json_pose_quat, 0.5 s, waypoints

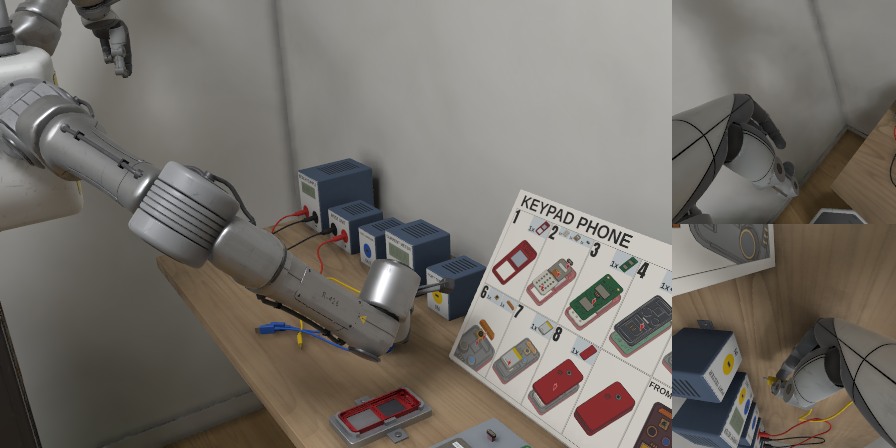R 575 -440 59, 55 83 -9, -14 -1 -99, 0, tips 17 42 134, 18 60 135, 7 49 68, -11 47 60. L 287 128 432, 5 -7 -100, -35 -93 4, 10, tips 17 -32 122, 18 -69 123, 7 -47 80, -11 -43 71. Base. Camera 4 -1395 670, 40 83 -38, 88 -46 -8
{"right": {"position": [0.575, -0.440, 0.059], "rotation": [0.658, -0.693, 0.251, -0.157], "gripper": 0.000, "thumb": [0.017, 0.042, 0.134], "index": [0.018, 0.060, 0.135], "middle": [0.007, 0.049, 0.068], "ring": [-0.011, 0.047, 0.060]}, "left": {"position": [0.287, 0.128, 0.432], "rotation": [0.028, 0.983, -0.179, 0.032], "gripper": 0.010, "thumb": [0.017, -0.032, 0.122], "index": [0.018, -0.069, 0.123], "middle": [0.007, -0.047, 0.080], "ring": [-0.011, -0.043, 0.071]}, "base": [0.000, 0.000, 0.000]}

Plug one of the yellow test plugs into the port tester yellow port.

{"right": {"position": [0.620, -0.443, 0.040], "rotation": [0.676, -0.679, 0.219, -0.185], "thumb": [0.019, 0.067, 0.123], "index": [0.022, 0.036, 0.124]}, "left": {"position": [0.287, 0.129, 0.432], "thumb": [0.017, -0.032, 0.123]}}
